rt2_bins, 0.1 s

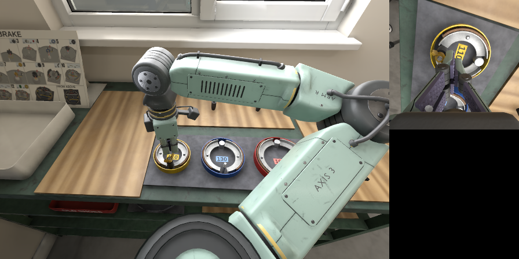R 524 88 84, 0 0 -100, 96 26 0, 0. Base. Camera 235 3 493, 67 3 -74, 4 -100 0

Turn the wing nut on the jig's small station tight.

0 122 122 127 128 128 128 255 128 128 128
